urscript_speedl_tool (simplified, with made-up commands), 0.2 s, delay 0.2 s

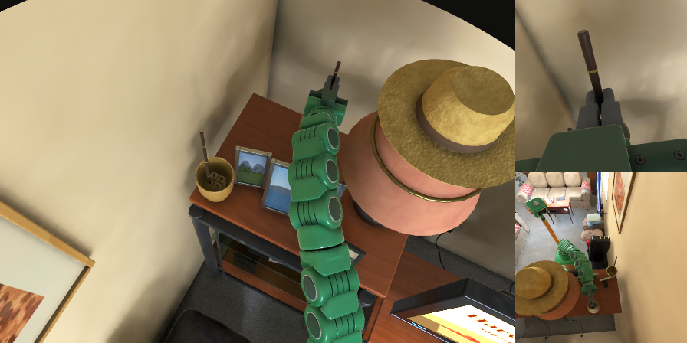R 231 894 639, 29 22 93, 96 0 -30, 8. Camera 1193, 4 92 40, 100 -4 0

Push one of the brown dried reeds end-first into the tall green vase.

speedl(in_tool([-0.002, -0.001, 0.000, 0.00, 0.00, 0.00]), a=5)
rq_move(239)
